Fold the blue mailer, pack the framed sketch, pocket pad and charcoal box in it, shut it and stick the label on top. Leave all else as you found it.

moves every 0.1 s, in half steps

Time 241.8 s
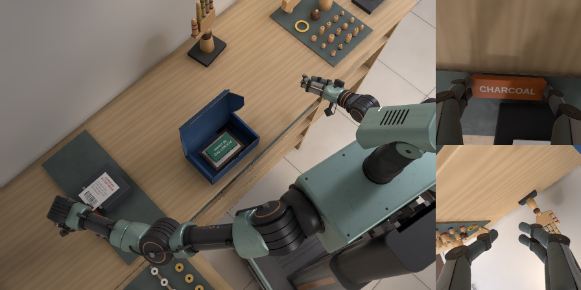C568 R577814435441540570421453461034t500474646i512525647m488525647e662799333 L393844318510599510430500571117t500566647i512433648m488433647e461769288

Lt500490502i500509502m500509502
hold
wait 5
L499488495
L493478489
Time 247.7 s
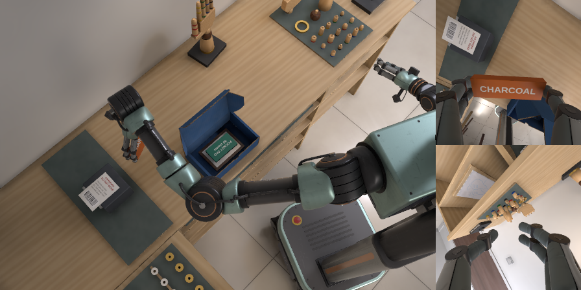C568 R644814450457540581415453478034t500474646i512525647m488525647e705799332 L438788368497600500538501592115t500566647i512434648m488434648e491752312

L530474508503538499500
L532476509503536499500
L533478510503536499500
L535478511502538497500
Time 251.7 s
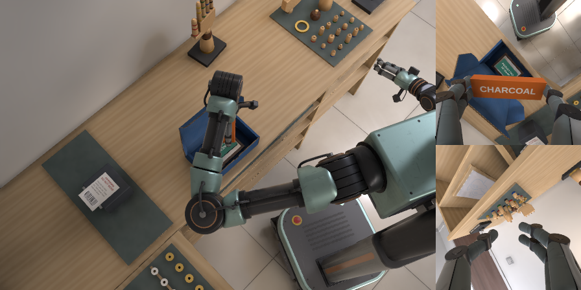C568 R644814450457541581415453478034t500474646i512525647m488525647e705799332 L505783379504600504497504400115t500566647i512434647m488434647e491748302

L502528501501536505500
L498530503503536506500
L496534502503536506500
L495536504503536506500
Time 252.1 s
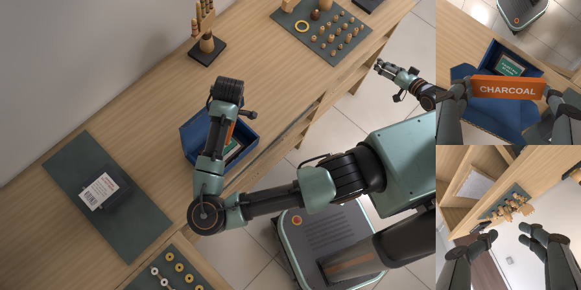C568 R644814450457541581415453478034t500474646i512525647m488525647e705799332 L504790380500600505467505406115t500566647i512434647m488434647e492752301

L494540503504538509500i500509502
L492544505504536509500
L491552504503536511500
L491560504503536511500
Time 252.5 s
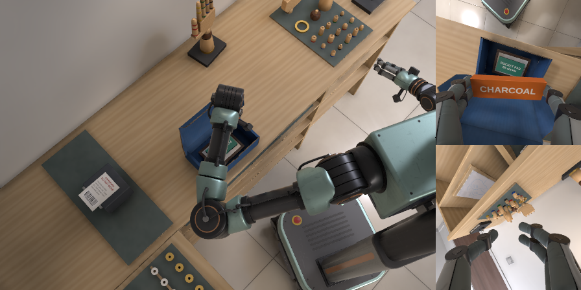C568 R644814450457541581415453478034t500474646i512525647m488525647e705799332 L501801381496600507442504418115t500566647i512434647m488434647e495758299

L489574503503532511500
L490586501501526510500
L496576500500516507500
L500552500501508503500
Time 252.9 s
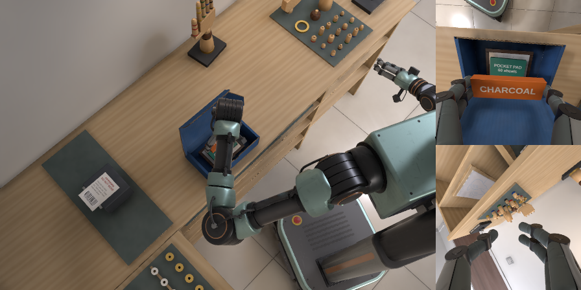C568 R644814450457541581415453478034t500474646i512525647m488525647e705799332 L499817382491599510428500431115t500566647i512434647m488434647e502771298

L501526498
hold
hold
hold
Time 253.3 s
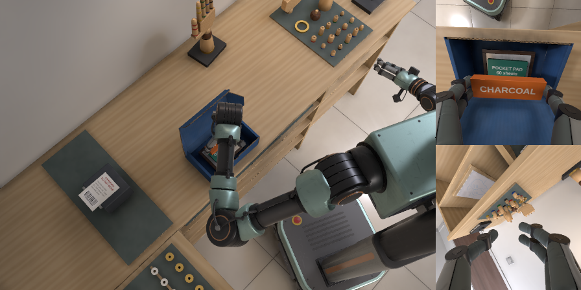C568 R644814450457540581415453478034t500474646i512525647m488525647e705799332 L499821381491599510427500432115t500566647i512434647m488434647e504774297

L500504504
L495514509
L497532505
L500548500
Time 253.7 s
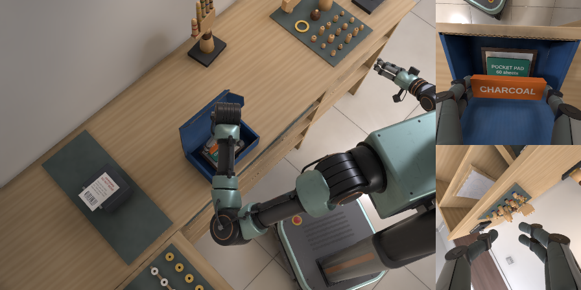C568 R644814450457541581415453478034t500474646i512525647m488525647e705799332 L498825383491599510427500432115t500566647i512434647m488434647e507778299

L503558499i500510502m500505501
L503554499
L501538498
L501522498
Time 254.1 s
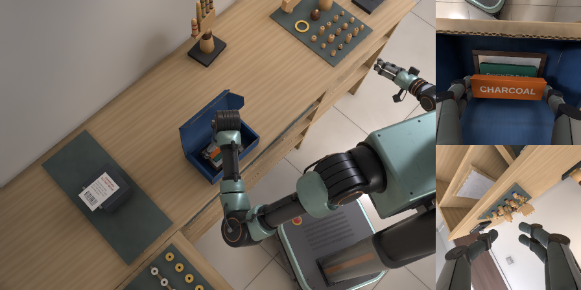C568 R644814450457541581415453478034t500474646i512525647m488525647e705799332 L498836383491599510427500432115t500566647i512434647m488434647e515786299

L501514498
L503510499
L503504499
hold
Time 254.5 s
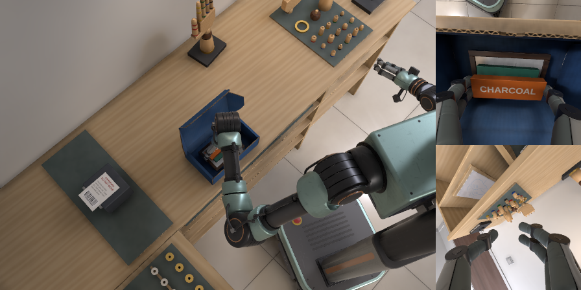C568 R644814450457540581415453478034t500474646i512525647m488525647e705799332 L498839383491599510427500432115t500566647i512435647m488434647e516788299

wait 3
L501500498
hold
hold
Lt500493501i500508502m500504501
Lt500498501i500503501m500501501
Lt500501500i500499500m500499500
Lt500502500i500498500m500498500
Lt500503500i500497500m500497500
Lt500504500i500496500m500496500
Lt500504500i500496500m500496500
Li500497500
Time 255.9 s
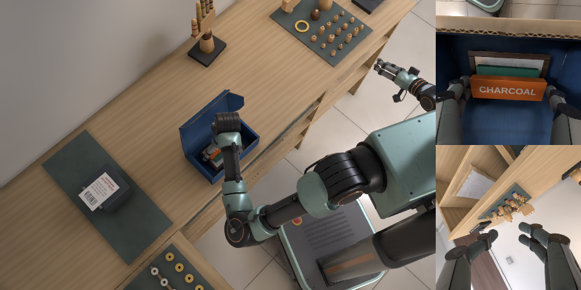C568 R644814450457540581415453478034t500474646i512525647m488525647e705799332 L498839383491599510427500432126t500572646i512429647m488428647e516788299

L501498498
Lt500501500
Lt500501499
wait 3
R502492508494502506500t500496500i500504500m500504500 L501486498
R500484519488506512500t500488500i500512500m500513500 L502472497
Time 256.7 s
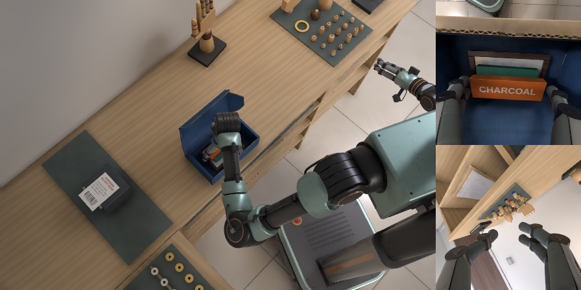C568 R644814451457541580415451480035t500473646i512526647m488526647e706800334 L498838383491599510427500432126t500574645i512427647m488427647e516787299

R502478529483510518500t500483500i500517500m500517500 L505460496
R501474533480512523500t500486500m500514500 L506454494t500495500i500504500m500503500
R501470538479510524500 L508446495t500487500i500511500m500511500
R501470538477510523500 L509442493t500488500i500511500m500511500
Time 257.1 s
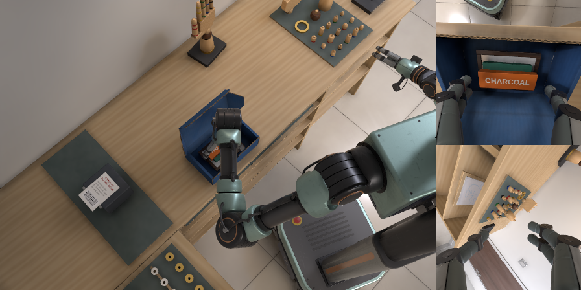C568 R644809458456546577423437494067t500457646i512541647m488541647e710801347 L499829382491599510427500432120t500569646i512432647m488432647e509780297

R502472536477512523500 L517442491t500490500i500510499m500510499
R502472536479512524500 L526446487t500494500i500510499m500510499
R502472536479512524500 L539450481t500495500i500511500m500510500
R502472536477510523500 L545456478t500495500i500512500m500512500
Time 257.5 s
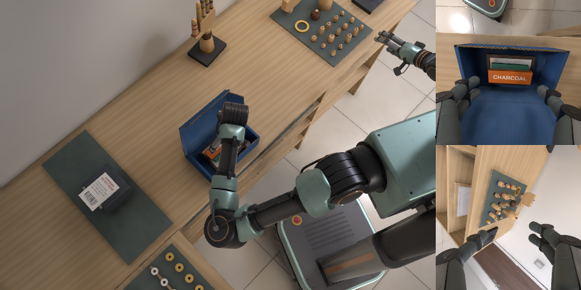C568 R644803466454550573436424512069t500456646i512542647m488542647e714800362 L504817380491599510427500432095t500558646i512446646m488445647e502770295

R502476532481508521500 L543464479t500494500i500511500m500512500
R502482524486508515500 L534476483500500500500t500493500i500505500m500505500
R501490510493504508500 L521486489t500492500i500504500m500504500
R499494502 Lt500492500m500502500
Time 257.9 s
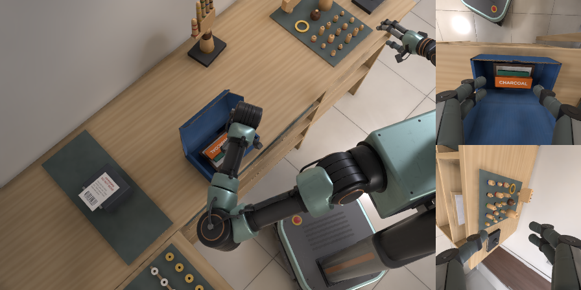C568 R644800471452553570446419524069t500456646i512542647m488542647e716798371 L511812376490599510427500432078t500550646i512455647m488455647e498762293

R501498498500500500500 Lt500501500i500504500m500504500
Lt500501500i500501500m500501500
Lt500497500
R501492498e500494500 L501492498t500496500i500502500m500503500e502498501
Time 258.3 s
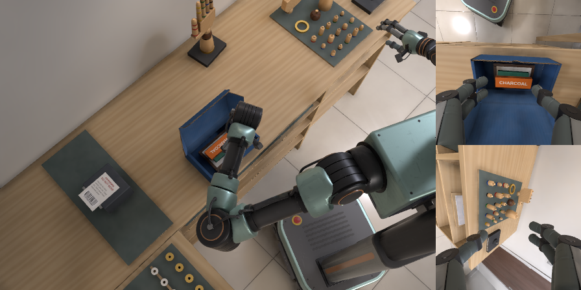C568 R644800471452553570446420524069t500456646i512542647m488542647e716798371 L511812376491599510427500432074t500549646i512458647m488457647e498761293

R501476498e500478500 L501476498t500499500i500499500m500499500e502482501
R501460498e500462500 L501462498t500498500m500499500e502466501
R502456497e498456499 L501456498i500499500m500499500e501458498
R502462497e499462497 L502460497e503464499
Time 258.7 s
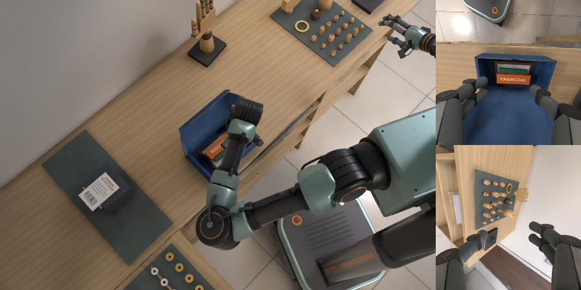C568 R644793471452553570446420524069t500456646i512542647m488542647e716791371 L511805376491599510427500432071t500545646i512457647m488457647e498755294

R501474498e498474499 L502472497e502476501
hold
hold
hold
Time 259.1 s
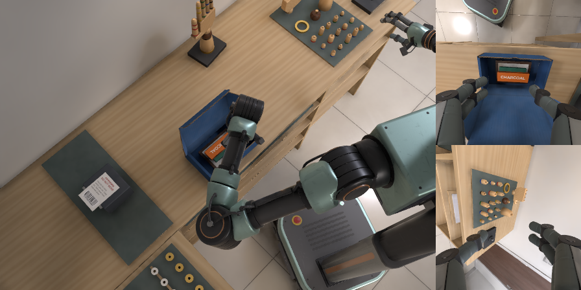C568 R644790471452553570446420524069t500456646i512542647m488542647e716788371 L511802376491599510427500432070t500544646i512457647m488457647e498752293

hold
hold
B500502502
L501498498 B501509508
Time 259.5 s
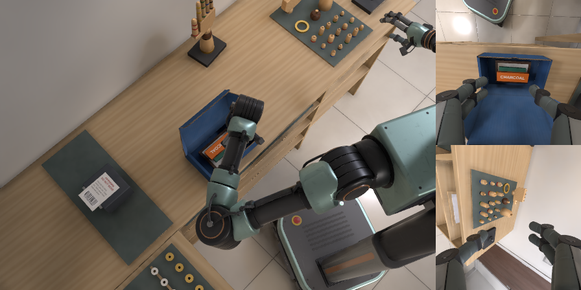C568 R643790471452553570446419524069t500456646i512542647m488542647e716788371 L511802376491599510427500431070t500544646i512457647m488457647e498752293

R501496498 B502522519
B503535531
B503547540
B503555547
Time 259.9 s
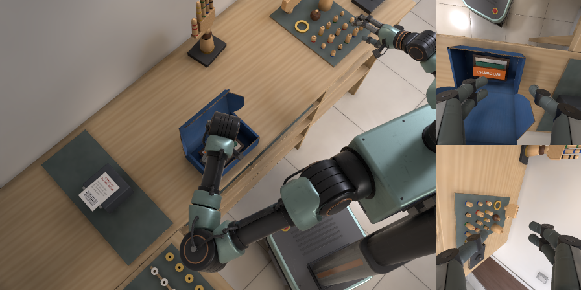C568 R613790468445553564444419518069t500456646i512542647m488542647e698788375 L491802360489599509434500425070t500544646i512457647m488457647e488752279

B503561554
B503563556
B503562555
B503561555
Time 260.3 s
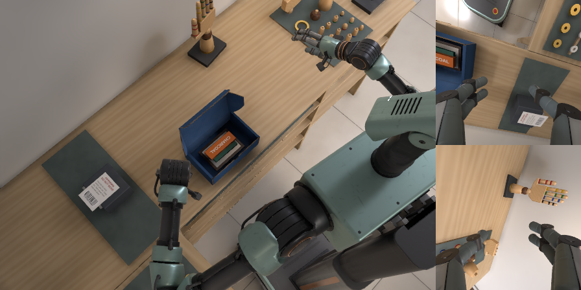C568 R562790453435553554441420508069t500456646i512542647m488542647e664788377 L460802326488599507448500415070t500544646i512457647m488457647e471752247

B502554549
B502548542
B502536532
B502525523
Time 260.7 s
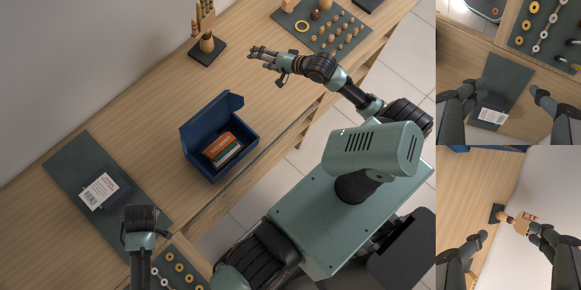C568 R529789438429553547440420501069t500456646i512542647m488542647e636788374 L442802300488599506458501409070t500544646i512457647m488457647e462752221

B501512511
hold
hold
hold
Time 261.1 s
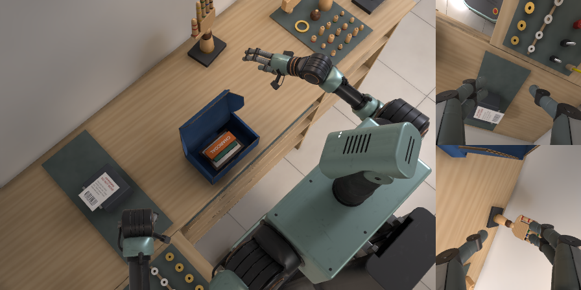C568 R527790438429553546441420501069t500456646i512542647m488542647e633787374 L442802299487599506459500409070t500544646i512457647m488457647e462752217

hold
hold
hold
hold
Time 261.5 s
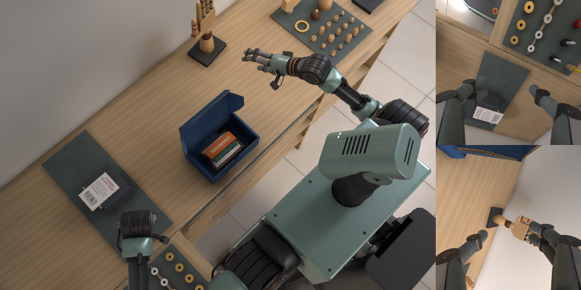C568 R526790437429553546441420501069t500456646i512542647m488542647e632788373 L441802298488599506459500409070t500544646i512457647m488457647e462752217

hold
R503500502492504502500 L505496503502492497500
R501500503482508503500 L504498505504482493500
R501500503473512503500 L502498508504472489500
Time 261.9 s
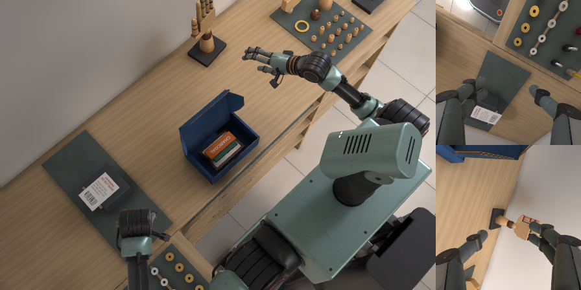C568 R526790437430556544442419510069t500456646i512542647m488542647e631788374 L442802299490599506468503405070t500544646i512457647m488457647e462753217

R501500503467514504500 L503496511505468487500
R502502504466516503500 L505496512506466485500
R502502504466516503500 L506496513505466484500
R502498501466518503500 L508496514505466484500
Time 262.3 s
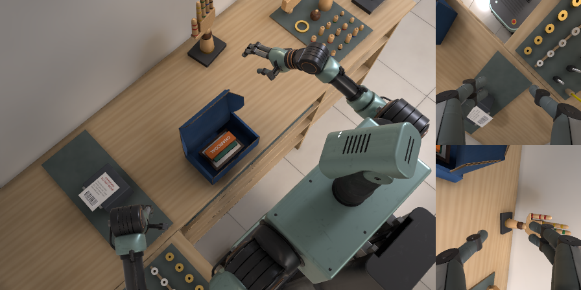C568 R526791438433565536447424537069t500456646i512542647m488542647e628787379 L442802302500600509493509401070t500544646i512457647m488457647e462758221

R502498501466518503500 L507494516504466486500
R502500501466518503500 L505496515503466483500
R502500504467518501500 L504496516503466483500
R502500504467518501500 L506496517503466483500
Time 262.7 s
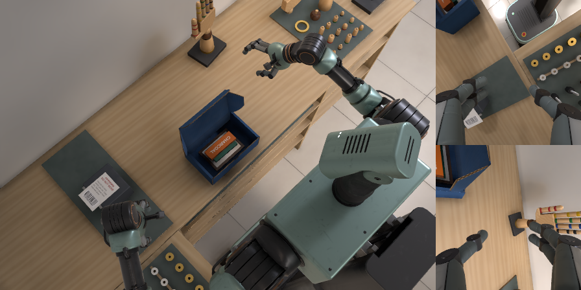C568 R526791439436572528455436562069t500456646i512542647m488543647e624786384 L444801306510599512520510403070t500544646i512457647m488457647e463764226

R502498501467518501500 L505496519503466483500
R502498501467518501500 L505494519501466482500
R502498501467518501500 L503496518501466482500
R502500501465518500500 L502496520501466482500
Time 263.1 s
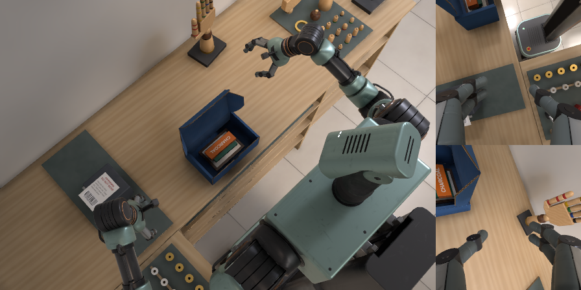C568 R527791439439577517465454582069t500456646i512542647m488543647e621784389 L444800310519597517546507411070t500544646i512457647m488457647e463768230

R502500501468518500500 L502496520500468481500
R500498500468520500500 L504496521500468481500
R500498500466520499500 L504496521499468483500
R503498499466518499500 L501494522497468482500
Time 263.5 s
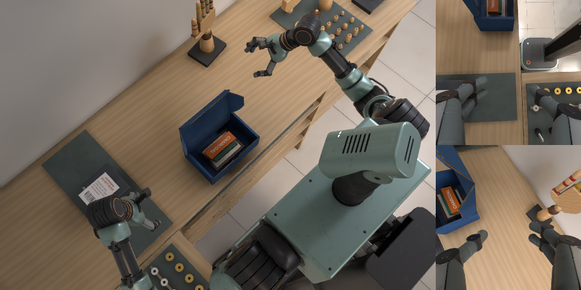C568 R526792439441580508476474594069t500456646i512542647m488543647e617783392 L445800315527594521564499423070t500544646i512457647m488457647e464772236

R503496499469518498500 L501494522498468480500
R502496501469518498500 L503494523496468479500
R500496500467518497500 L503494523496470479500
R501496498467520497500 L502494524496470479500
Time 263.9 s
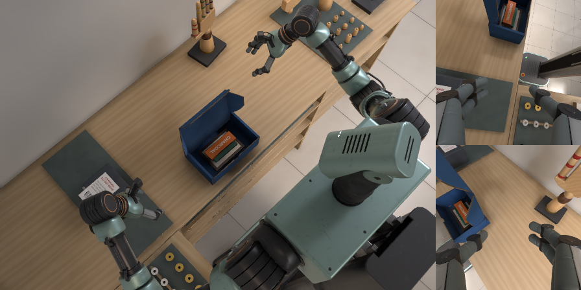C568 R526791439443582494491501600069t500456646i512542647m488543647e613781396 L445799321537589527580484442070t500544646i512457647m488457647e464775242

R499496497468520495500 L500494523496468479500
R501496498468518495500 L502494524494468478500
R499496497466518494500 L502492524493470477500
R499496497466520494500 L501492526493472477500
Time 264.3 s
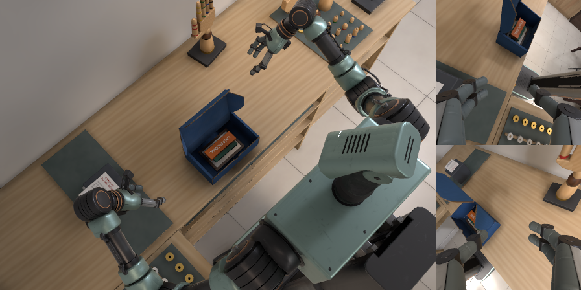C568 R526791438445581482506526596069t500456646i512542647m488543647e610779399 L445798327545584532587468463070t500544646i512457647m488457647e464777248

R498496496466520494500 L501492526493472477500
R498496496469518493500 L503494527493470477500
R497498498469518493500 L502494529493470477500
R498498496467518492500 L503494530491472476500
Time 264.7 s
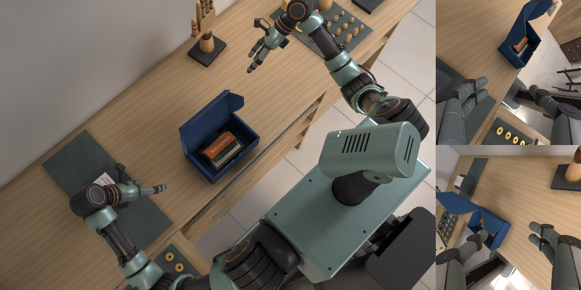C568 R525791438445578470521547585069t500456646i512542647m488543647e606777401 L445796333551577537586451485070t500544646i512457647m488457647e464778254

R496498495467518492500 L503492530491474476500
R496496495468518491500 L502492532491474476500
R496498495468518491500 L501494531491472476500
R496496495467518490500 L502494532489472475500
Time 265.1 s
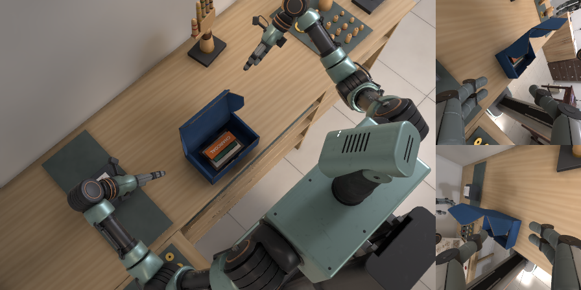C568 R524790437446573459535564568069t500456646i512542647m488543647e602776402 L445795340557570543576435505070t500544646i512457647m488457647e464780260

R499496495467518490500 L503494530487474474500
R498494496467516490500 L503492530487476474500
R499496495468516491500 L502492529486476476500
R497494494468516491500 L500490528485478475500
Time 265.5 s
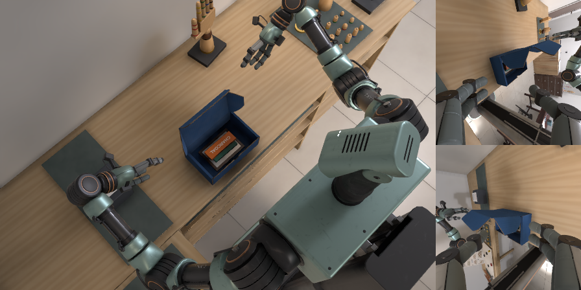C568 R523790436445566448548575545069t500456646i512542647m488543647e599775404 L446794347562563547559424526070t500544646i512457647m488457647e465780266

R495496492467516490500 L500490528485478475500
R491500488467514490500 L502488529483478474500
R482508480468512488500 L502488529481480473500
R464522463472510488500 L504488528481482473500
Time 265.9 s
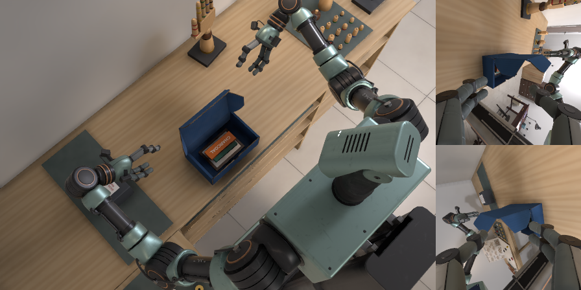C568 R519790432445557439558579521069t500456646i512542647m488543647e596774404 L446791354567557548538418544070t500544646i512457647m488457647e464779273

R449536449479508492500 L506488529481482473500
R452536451489506496500 L508492533480482474500
R466528464 L518498541480484474500
R483514481 L537514555483488478500
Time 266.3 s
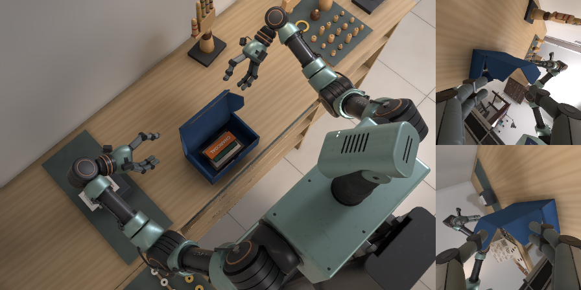C568 R510798423444554436561578513069t500456646i512542647m488543647e590779397 L449791362571550549515421559070t500544646i512457647m488457647e465779281

L554532567487492483500
L551532556493496491500
L538524534
L521514515
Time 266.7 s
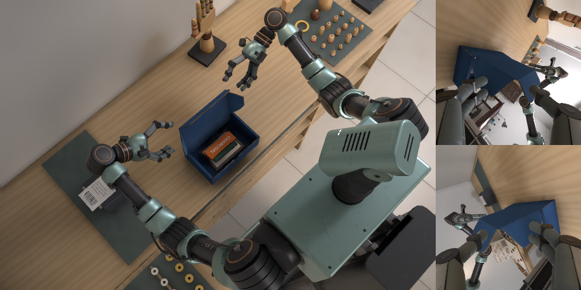C568 R510798424444554437561578513069t500456646i512542647m488543647e589779397 L458797373573548549509423563070t500544646i512457647m488457647e472781290

hold
hold
hold
hold
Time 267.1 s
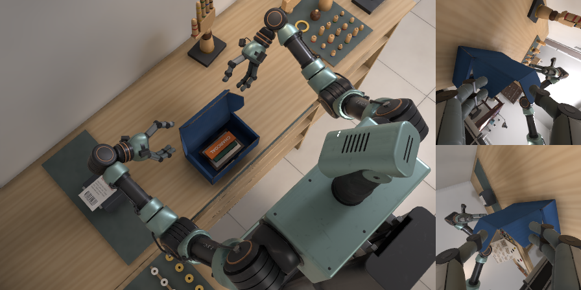C568 R510798423444554437561578513069t500456646i512542647m488543647e589779397 L458798373573548549509423563070t500544646i512457647m488457647e473781290

hold
hold
R500496496 L500498496
hold
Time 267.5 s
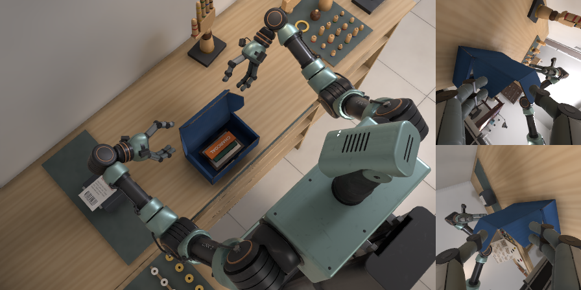C568 R510798423444554437561578513069t500456646i512542647m488543647e589779397 L458798373573548549509423563070t500544646i512457647m488457647e473781290

hold
hold
R501502487494502499500 L515502502500498500500
R501506475489506496500 L527506505500496500500
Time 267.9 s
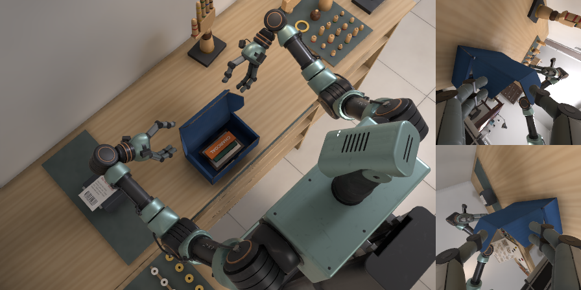C568 R510798422444552436562578510069t500456646i512542647m488543647e589780396 L460798373572548549509423563070t500544646i512457647m488457647e474782290

R499508462488506500500 L536508505504496498500
R496508456490506506500 L540508503508496495500
R495508458492504509500 L537508504509496493500
R494508464493504512500 L535506504510496494500
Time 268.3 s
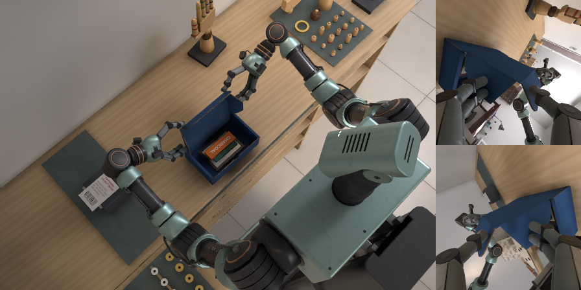C568 R509800413440545434559581502069t500456646i512542647m488543647e593785390 L467800375572543554504420559070t500544646i512457647m488457647e480787288

R496506467494504515500 L532506500515498495500
R503508467496502519500 L531508495520498498500
R515510467505498524500 L531510483525502505500
R526510469514492527500 L528510472530508513500
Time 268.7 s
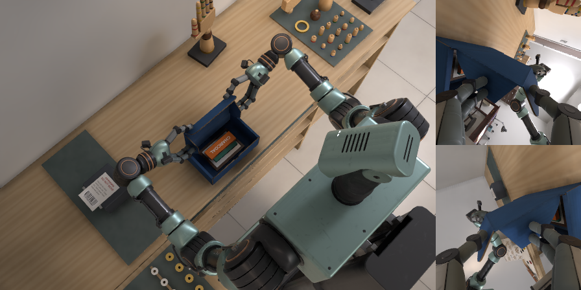C568 R509802408434537434548588501070t500456646i512543646m488543647e599789385 L473802373572536559505413548070t500544646i512457646m488457647e486791282

R529512471520488528500 L527512470529512517500
R526514471523486528500 L526514471527514521500
R524516475524486526500 L525514473526514522500
R524518475525484524500 L525518473527514525500
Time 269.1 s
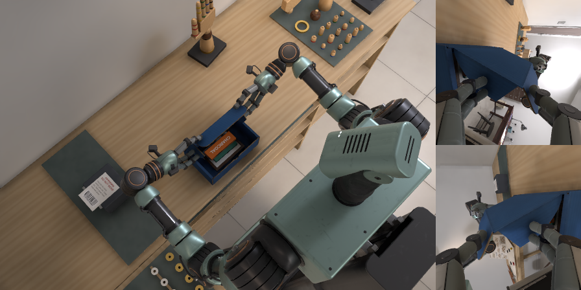C568 R516805401433535434526594523071t500455646i512543646m488543647e606791380 L479805367572535559525407526070t500544646i512457646m488457647e491794275

R522520474526484522500 L524520475524514526500
R522522474527486521500 L521522476524514526500
R521524476528486519500t500502500 L520524477523514528500t500500499
R520526477529484517500i500500501 L519526479520514528500
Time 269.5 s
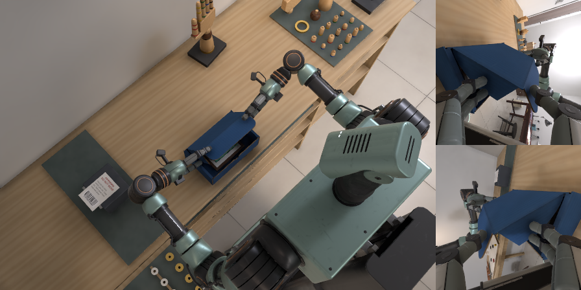C568 R521811396435539435509589545071t500455646i512543646m488543647e611792376 L483810361570540559545411506071t500545645i512457646m488457647e495796270

R517526480529486517500 L520526482520514528500
R516526481530488516500 L517526482518512529500t500499500
R515526483533488515500t500502499 L516526484517512531500
R511526486536488514500t500503499i500499500 L514524488516510532500i500501501
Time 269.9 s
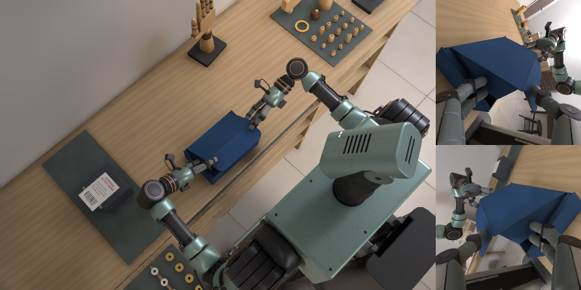C568 R524817393436547439495576565071t500455645i512544647m488543647e616793372 L487817358566548558564424491071t500545645i512456646m488457647e501797266

R510524487535490511500 L512522488515508534500t500498501
R511520490532492509500i500498500 L509520489513508533500i500502500
R507512492519496507500 L505512491508506521500t500499500i500503500
R502502497508498502500i500497500
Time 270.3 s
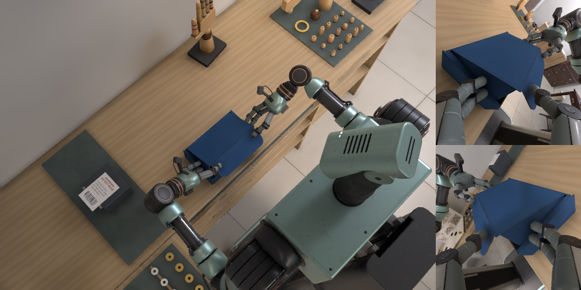C568 R526821392436554446488562577071t500456645i512545647m488543647e619794367 L488820356558555559577438482070t500544646i512456647m488457647e506798263

Ri500496500 L501500498500500500500i500503500
Rt500502501 Li500503500
R501498498i500496500
Li500503500
Ri500495500 L498498492508498495500
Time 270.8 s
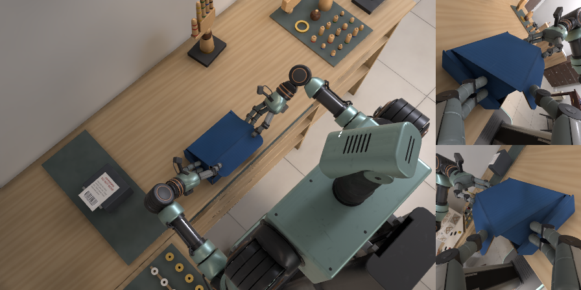C568 R526820392436555446488562577070t500456646i512544647m488543647e619794367 L488820356558555560577438483070t500544645i512457647m488457647e506798263

Ri500496499 L491496483519492488500
Ri500496499 L483490469523492481500i500501500
L474482457518496478500i500499500
L462484473510504483500i500498500
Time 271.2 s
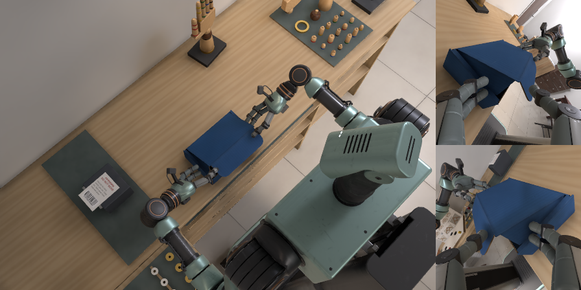C568 R526820392436554446488562577069t500456646i512542646m488543647e619794367 L485818351561540568569432477069t500544645i512459647m488457647e501796251

L452494511507510492500
L446504545505510499500
L444510562503508502500
Ri500498501 L446512568502506504500
